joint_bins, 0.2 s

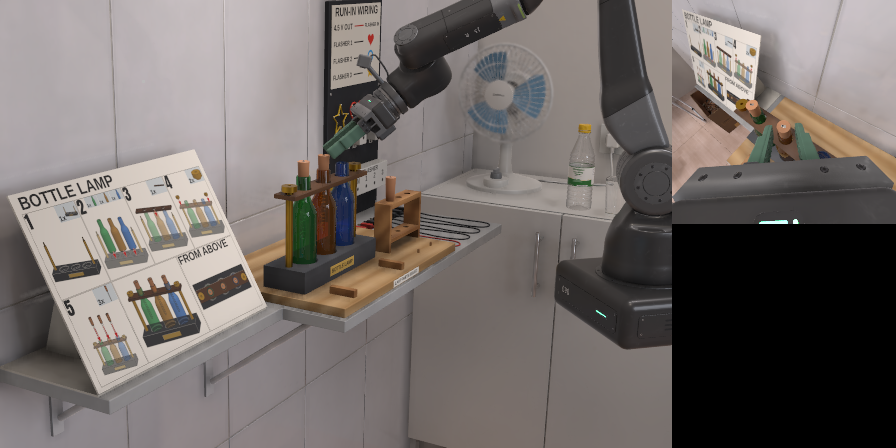R joints 27 24 92 50 23 118, 578 -232 253, 77 -5 -64, -7 -100 0, 30. Torso joints 470. Camera 1042 1489 586, -26 -93 -26, -97 26 2

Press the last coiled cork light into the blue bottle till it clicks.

133 115 132 115 134 142 70 128
